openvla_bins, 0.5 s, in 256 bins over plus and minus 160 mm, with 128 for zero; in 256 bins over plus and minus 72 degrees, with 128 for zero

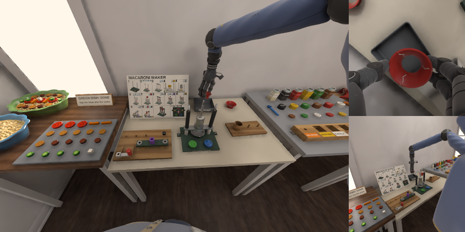R 235 -168 852, 0 74 67, -69 49 -54, 64, tips 0 -44 177, 15 43 178, -15 43 178. Head 8 42. Camera 586, 0 -74 -67

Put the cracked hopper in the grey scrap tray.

132 168 178 128 135 135 82 128 128 128 128 128 128 128 128 128 128 128
